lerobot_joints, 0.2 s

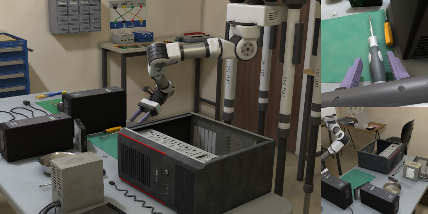R joints 28 89 129 112 137 105 -153, 510 -381 47, 84 0 -54, 1 -100 1, 51. Torso joints 675. Base. Camera 1837 1256 731, -64 -71 -28, -75 67 1
{"j1.pos": 28.3, "j2.pos": 88.6, "j3.pos": 129.2, "j4.pos": 111.8, "j5.pos": 137.2, "j6.pos": 105.3, "j7.pos": -153.1, "grip.pos": 46, "t1.pos": 675.0, "forward.pos": 0.0, "left.pos": 0.0, "turn_left.pos": 0.0}

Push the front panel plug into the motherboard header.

{"j1.pos": 23.5, "j2.pos": 95.1, "j3.pos": 125.4, "j4.pos": 118.9, "j5.pos": 133.9, "j6.pos": 103.9, "j7.pos": -147.4, "grip.pos": 46, "t1.pos": 675.0, "forward.pos": 0.0, "left.pos": -0.1, "turn_left.pos": 0.0}
